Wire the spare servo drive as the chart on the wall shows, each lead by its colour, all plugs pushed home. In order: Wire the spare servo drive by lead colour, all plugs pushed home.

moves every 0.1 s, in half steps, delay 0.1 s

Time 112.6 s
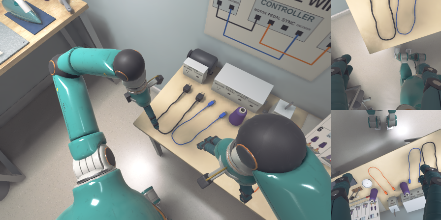C565 R526613266500600501448499585126t500425646i512574647m488574647e554580201 L473639320501600500553499415126t500575645i512426647m488426647e410614346

hold
B500501503
B501503512
B502506523
B503509535
B503511545
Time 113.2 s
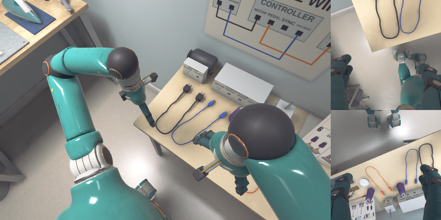C565 R523613271499600501444499583126t500425646i512574647m488574647e554580206 L467639323501600500557499418126t500575645i512426647m488426647e405614346

B504513555
B504516562
B505518569
B505518573
B505519577
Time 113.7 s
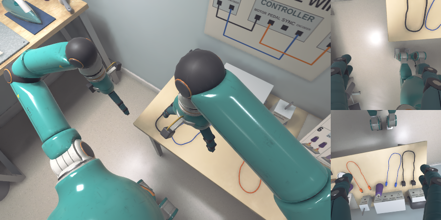C565 R504613294499600501426499568126t500425646i512574647m488574647e550580236 L439639332501600500574499433126t500575645i512426647m488426647e375614341

B505519578
B505520578
B504519574
B504518571
B504516565
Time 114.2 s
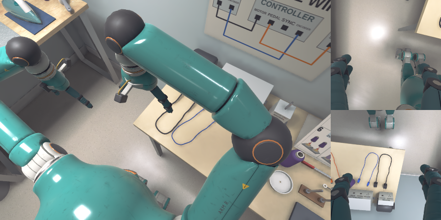C565 R474613317499600500410499544126t500425646i512574647m488574647e535580273 L401639334501600500590499457126t500575645i512426647m488426647e337614324

B504514558
B504512549
B503510540
B502507528
B501504516
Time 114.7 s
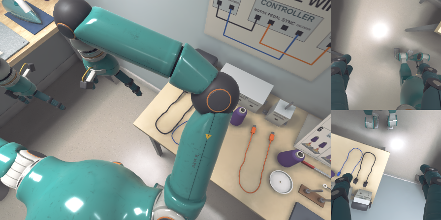C565 R452613326499600500403499526126t500425646i512574647m488574647e518580297 L376639329501600500597499475126t500575645i512426647m488426647e314614306

hold
hold
hold
hold
hold
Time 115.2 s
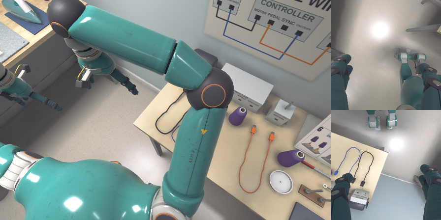C565 R450613326499600500403499524126t500425646i512574647m488574647e515580300 L374639328501600500597499477126t500575645i512426647m488426647e312614303

R513510509500502500500t500506500i500494500m500494500
R529520521500504500500t500512500i500488500m500488500
R547532534500506500500t500511500i500489500m500489500
R561542545502510499500t500509499i500490499m500490499
R571550551502512499500t500507500i500489500m500489500
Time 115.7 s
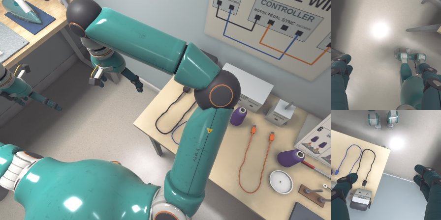C565 R457618332499600500404499528108t500437646i512562647m488562647e520583301 L374639328501600500597499477126t500575645i512426647m488426647e312614303

R573550552502512499500t500506500i500489500m500489500e548530499
R573552552501512498500t500506500i500488500m500488500e543528498
R571552553501512498500t500507500i500489500m500489500e539530499
R574552554502514499500t500507500i500489500m500489500
R574550554502514499500t500508500i500488500m500488500
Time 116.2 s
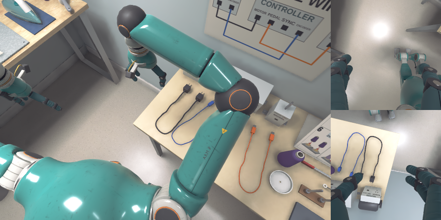C565 R477632346500600502408500539081t500447646i512545647m488545647e533591301 L374639328501600501597499477126t500575645i512426647m488426647e311614303

R573550552501514498500t500509500i500488500m500488500
R571550553501514498500t500509500i500490500m500490500
R571552553502514499500t500509500i500495500m500495500
R571556551502514499500t500509500i500497500m500497500e519526501
R568562549501514498500t500504500
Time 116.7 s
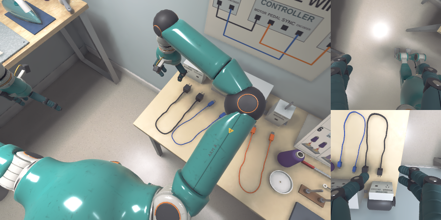C565 R497646361501600502414500551055t500460646i512532647m488532647e541601302 L374639328501600500597499477126t500575645i512426647m488426647e311614303

R561568545501514498500t500511498i500490498m500490498
R553578539502512499500t500503500i500499500m500499500
R545586533504512499500t500503500i500499500m500499500
R534588524504512499500t500501501i500504501m500504501e510534507
R524588518502510499500t500502500i500502500m500502500
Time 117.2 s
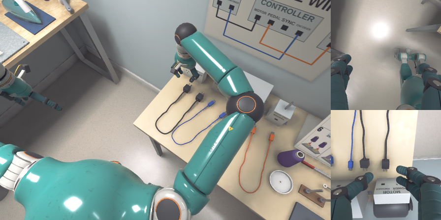C565 R511667372503600503421500561044t500467646i512528647m488528647e544611304 L374639328501600500597499477126t500575645i512426647m488426647e312614303

R513578511502508499500
R507566504502508499500
R502548501
R500532500
R500516500
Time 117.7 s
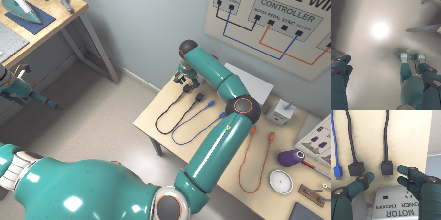C565 R514685374503600504425500566044t500469646i512530647m488530647e546619305 L374639328501600500597499477126t500575645i512426647m488426647e312614303

hold
hold
hold
hold
R499512502500502500500t500504500i500497500m500497500
R497528503499504498500t500511497i500492498m500492498
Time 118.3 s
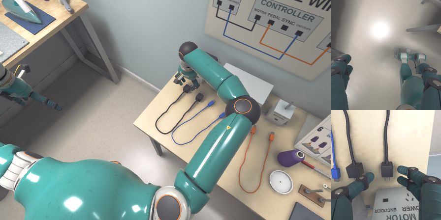C565 R514686374503600504425500566044t500469646i512530647m488530647e546620306 L374639328501600500597499477126t500575645i512426647m488426647e312614303

R499534502499504498500t500503500i500497500m500497500
R498530501t500513497i500490498m500490498
R499526498t500497501i500502501m500502501e499506502
R500518500t500496501
R500508500t500493502
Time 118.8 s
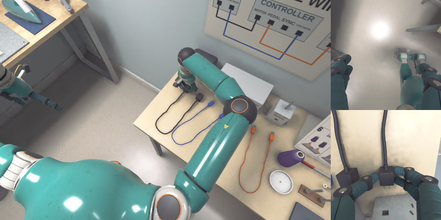C565 R514694374504600504427501568029t500477644i512523646m488523646e546623307 L374639328501600500597499477126t500575645i512426647m488426647e311614303

R500504500
Rt500499500
hold
Rt500505500i500496500m500496500
Ri500495500m500495500
Rt500505500i500495500m500495500
Rt500505500i500495500m500495500
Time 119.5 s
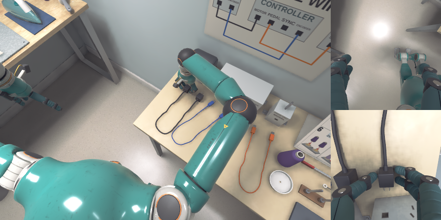C565 R514695374504600504427501568031t500476646i512524647m488524647e545624307 L374639328501600500597499477126t500575645i512426647m488426647e311614303

Rt500505500i500495500m500495500
Rt500501500i500498500m500499500
Rt500509497i500493498m500493498
Rt500519492i500486495m500486495
Rt500526487i500481492m500480492
Rt500524488i500481492
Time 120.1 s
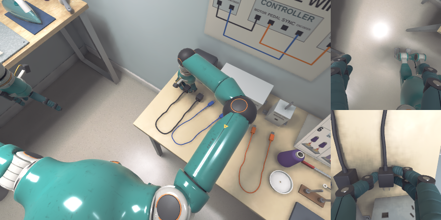C565 R514695374504600504427501568023t500480645i512520647m488520647e545624307 L374639328501600500597499477126t500575645i512426647m488426647e311614303

Rt500524489i500480492m500480492
hold
hold
R500482500
R497462503
R485448515501492502500
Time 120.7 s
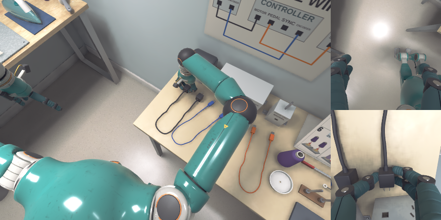C565 R514694374504600504427501568022t500481645i512520646m488520646e545623307 L374639328501600500597499477126t500575645i512426647m488426647e311614303

R472450527503484503500
R467474536503484503500
R468498540503486503500
R482516530502490501500
R497518518
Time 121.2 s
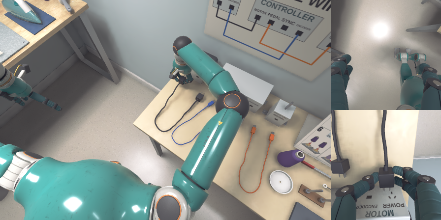C565 R507685382501600506419497559022t500481645i512520646m488520646e539622311 L374639328501600500597499477126t500575645i512426647m488426647e311614303

R502512508
hold
hold
hold
R507500510
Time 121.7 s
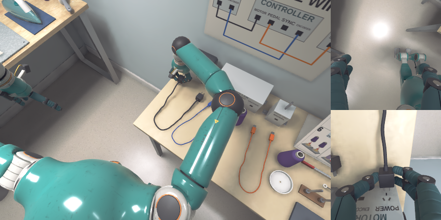C565 R507688384501600507418497558022t500481645i512520646m488520646e537623313 L374639328501600500597499477126t500575645i512426647m488426647e311614303

R516500520501502498500e488498508
R516502520e486496508
R513500517e488500508
R510498512
R507500509
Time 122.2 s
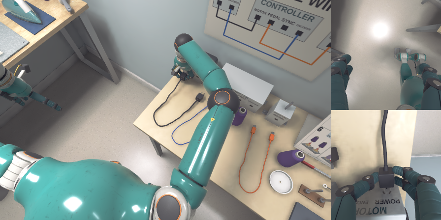C565 R510688389502600507419497558022t500481645i512520646m488520646e535623314 L374639328501600500597499477126t500575645i512426647m488426647e311614303

R507500509
R507500509
hold
R501500504
hold
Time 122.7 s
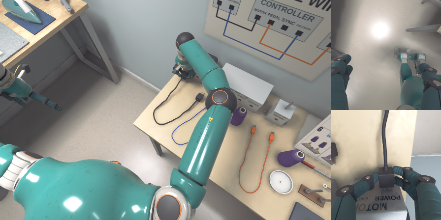C565 R512688390502600507419497558022t500481645i512520646m488520646e533624315 L374639328501600500597499477126t500575645i512426647m488426647e311614303

hold
R504500505
R507498510
R510498514
R511500516
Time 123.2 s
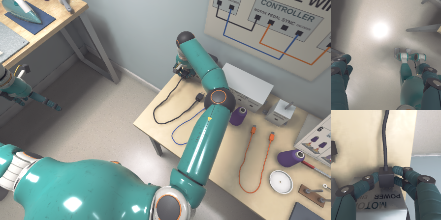C565 R512688391502600507419498558022t500481645i512520646m488520646e532625316 L374639328501600500597499477126t500575645i512426647m488426647e311614303

R511500516
R513500517
R516500518
R516500520
R513500515
